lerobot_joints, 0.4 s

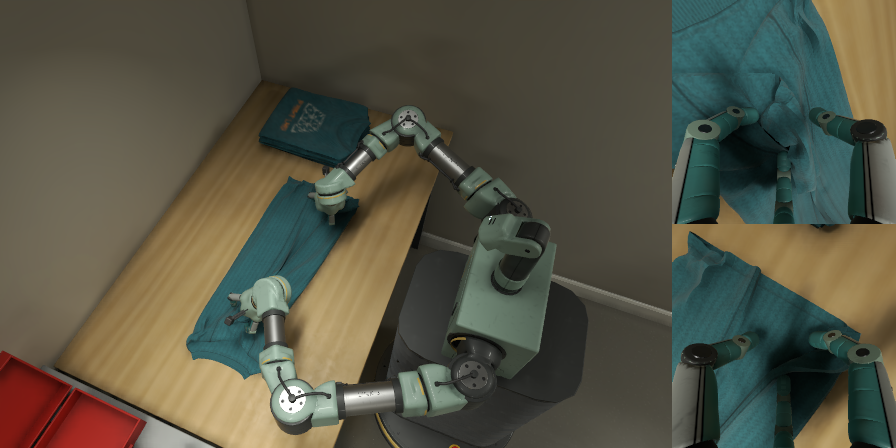R joints 104 32 -115 99 -134 104 36, 558 -249 38, 21 -37 -91, -98 -3 -21, 65, tips 0 -40 146, 35 20 146, -35 20 146. L joints 91 34 -96 94 -139 84 41, 641 170 35, 47 0 -88, 88 0 47, 65, tips 0 41 147, 35 -20 147, -35 -21 147. Torso joints 266. Base. Camera 184 553 1297, 22 -50 -84, -93 -37 -3
{"right_j1.pos": 104.4, "right_j2.pos": 31.7, "right_j3.pos": -114.9, "right_j4.pos": 99.3, "right_j5.pos": -133.7, "right_j6.pos": 103.9, "right_j7.pos": 35.6, "right_grip.pos": 46, "right_thumb_x.pos": 0.0, "right_thumb_y.pos": -40.4, "right_thumb_z.pos": 146.5, "right_index_x.pos": 35.1, "right_index_y.pos": 20.0, "right_index_z.pos": 146.5, "right_middle_x.pos": -35.5, "right_middle_y.pos": 19.9, "right_middle_z.pos": 146.4, "left_j1.pos": 91.0, "left_j2.pos": 33.8, "left_j3.pos": -96.1, "left_j4.pos": 93.6, "left_j5.pos": -139.3, "left_j6.pos": 84.2, "left_j7.pos": 40.8, "left_grip.pos": 46, "left_thumb_x.pos": 0.0, "left_thumb_y.pos": 40.6, "left_thumb_z.pos": 146.6, "left_index_x.pos": 35.1, "left_index_y.pos": -20.4, "left_index_z.pos": 146.5, "left_middle_x.pos": -35.4, "left_middle_y.pos": -20.6, "left_middle_z.pos": 146.8, "t1.pos": 266.1, "forward.pos": 0.0, "left.pos": 0.0, "turn_left.pos": 0.0}

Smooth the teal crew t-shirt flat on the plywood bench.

{"right_j1.pos": 105.4, "right_j2.pos": 37.4, "right_j3.pos": -116.3, "right_j4.pos": 101.7, "right_j5.pos": -134.6, "right_j6.pos": 102.5, "right_j7.pos": 33.4, "right_grip.pos": 46, "right_thumb_x.pos": 0.0, "right_thumb_y.pos": -40.5, "right_thumb_z.pos": 146.4, "right_index_x.pos": 35.3, "right_index_y.pos": 20.0, "right_index_z.pos": 146.4, "right_middle_x.pos": -35.6, "right_middle_y.pos": 19.8, "right_middle_z.pos": 146.3, "left_j1.pos": 90.4, "left_j2.pos": 30.8, "left_j3.pos": -95.2, "left_j4.pos": 85.1, "left_j5.pos": -136.9, "left_j6.pos": 81.9, "left_j7.pos": 36.2, "left_grip.pos": 46, "left_thumb_x.pos": 0.0, "left_thumb_y.pos": 40.8, "left_thumb_z.pos": 147.2, "left_index_x.pos": 35.0, "left_index_y.pos": -20.6, "left_index_z.pos": 147.2, "left_middle_x.pos": -35.4, "left_middle_y.pos": -20.6, "left_middle_z.pos": 145.8, "t1.pos": 266.1, "forward.pos": -0.2, "left.pos": 0.0, "turn_left.pos": 0.0}
